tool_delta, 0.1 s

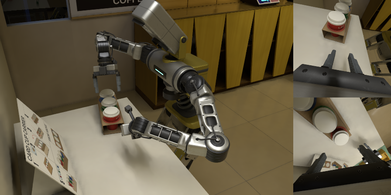R -188 647 1181, 10 91 -41, 97 -18 -16, 104. L -73 758 1004, -26 63 73, 95 1 32, 40. Base. Camera 854, 0 50 86, 100 0 0

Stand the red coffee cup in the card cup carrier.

done
